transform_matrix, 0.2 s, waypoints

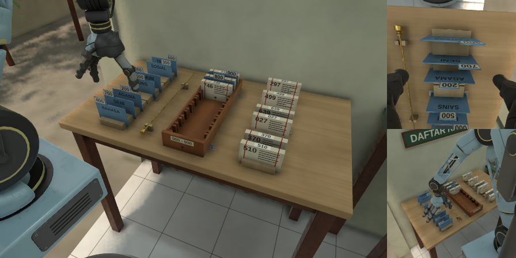R 523 207 152, 0 0 -100, -14 99 0, 140, tips 0 -83 176, 30 125 157, 0 81 178, -30 125 157. Base. Camera -18 -456 613, 65 41 -64, 52 -85 -2
matrix: -0.991 -0.135 0.005 0.523 -0.135 0.991 0.004 0.207 -0.005 0.003 -1.000 0.152; gripper: 0.140; thumb: 0.000 -0.083 0.176; index: 0.030 0.125 0.157; middle: 0.000 0.081 0.178; ring: -0.030 0.125 0.157
base: 0.000 0.000 0.000

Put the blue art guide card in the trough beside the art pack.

matrix: -0.991 -0.137 -0.001 0.521 -0.137 0.991 -0.006 0.209 0.001 -0.006 -1.000 0.145; thumb: 0.000 -0.084 0.176; ring: -0.030 0.124 0.158
